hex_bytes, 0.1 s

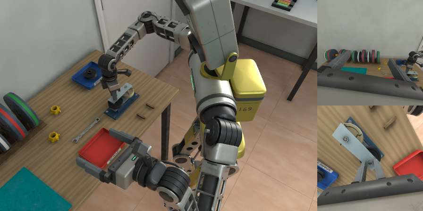R -220 957 845, 0 100 -1, 44 -1 -90, 22. L -150 569 333, -87 7 50, 50 24 83, 110. Base. Camera 1069, 0 77 63, 100 0 0

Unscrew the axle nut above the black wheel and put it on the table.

8038047FF8017FB9D3CCC800800800800800800000800800800
